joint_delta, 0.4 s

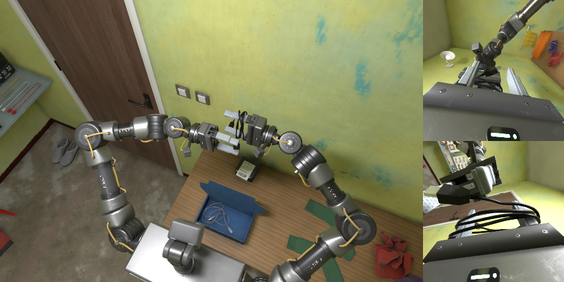R joints 123 33 -83 95 -7 28 -147, 480 25 957, 0 100 -1, 0 1 100, 79. L joints 138 37 -106 111 14 17 -144, 417 -24 928, 0 -100 1, 9 -1 -100, 60. Torso joints 934. Base. Camera -61 -196 1793, 46 25 -85, 41 -91 -5

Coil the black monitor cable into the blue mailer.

R500500500500500500500501 L485538475623508421442500
